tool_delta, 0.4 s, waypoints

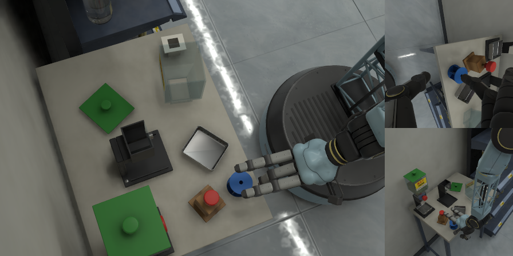R 287 986 197, -49 85 -19, -85 -51 -12, 72, tips 0 -56 176, 30 124 158, 0 39 178, -30 125 157. Camera 1075, 7 94 32, 100 -8 0

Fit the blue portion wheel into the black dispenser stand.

R500486507493488440467t500517500i500501499m500481500r500499501
